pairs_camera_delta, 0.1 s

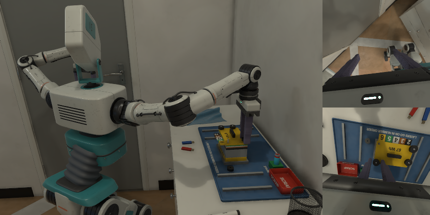R 327 119 998, 6 93 36, -1 -36 93, 34. L -460 -110 1592, 6 93 37, 85 14 -50, 128. Base. Camera 610, -6 -93 -37

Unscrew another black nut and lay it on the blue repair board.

R: position x=+0 y=+0 z=+0 rotation rx=+0.7 ry=+11.6 rz=+4.6 | L: position x=+0 y=+0 z=+0 | base forward=+0 left=+0 turn_left=+0.0
